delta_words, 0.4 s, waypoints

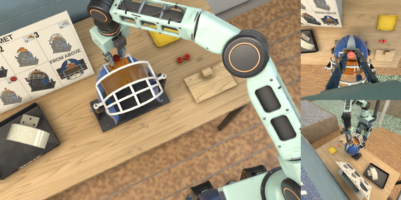R -115 937 455, -1 100 0, 73 1 68, 32. Base. Camera 1976, 0 95 31, 100 0 0

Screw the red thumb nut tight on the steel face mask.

R up 1 cw 13 close 32 B500500500
